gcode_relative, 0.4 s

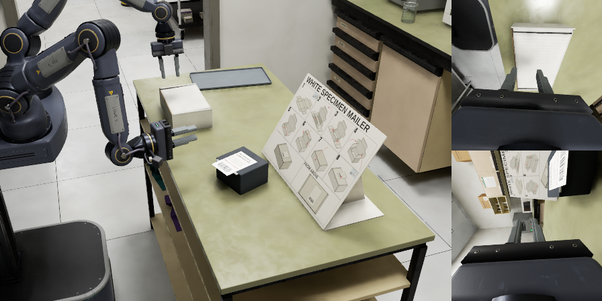R 547 -380 975, 98 20 0, 0 0 -100, 21. L 564 58 977, 3 -19 -98, 100 -4 4, 41. Base. Camera 286 -1670 1740, 23 81 -53, 96 -27 0

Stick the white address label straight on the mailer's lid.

T1 G91 G1 X3.0 Y-81.3 Z-42.4 A0.1 B0.0 C7.8 S21.1
T2 G91 G1 X-0.1 Y-0.3 Z0.1
